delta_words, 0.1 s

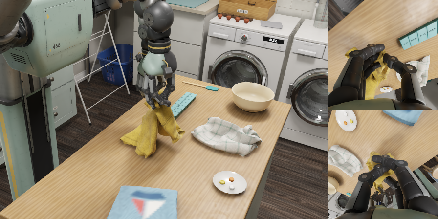R 19 476 876, 8 100 -3, -95 6 -32, 0, tips 0 7 141, 23 -14 139, 0 20 152, -23 -14 139. L -9 593 1128, 7 100 -3, 88 -5 48, 1, tips 0 7 142, 23 -6 144, 0 -13 146, -23 -7 145. Base. Camera 708, 3 50 87, 100 -6 0

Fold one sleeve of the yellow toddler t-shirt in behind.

R left 7 up 16 near 9 cw 3 tipright 2t500520483i500500500m500462484r500499499 L right 5 up 25 near 4 cw 4 tipright 2 close 1t500494498i500500500m500507498r500502500 B500500500
